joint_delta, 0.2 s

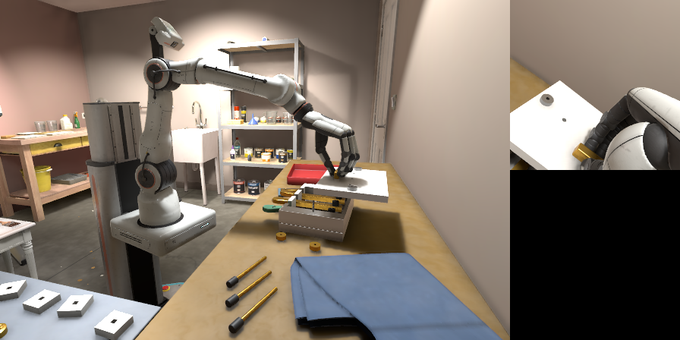R joints -17 5 100 -12 35 -5, 673 202 169, 13 3 -99, 96 26 14, 9, tips 22 52 176, 29 83 178, 6 82 178, -17 76 172, -39 79 155. Torso joints 375. Base. Camera 931 -649 385, -54 81 -24, 84 55 -2

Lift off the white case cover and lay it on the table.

R514548446542491455491t502530488i499480492m500491496r501497499l500500500 B500500500
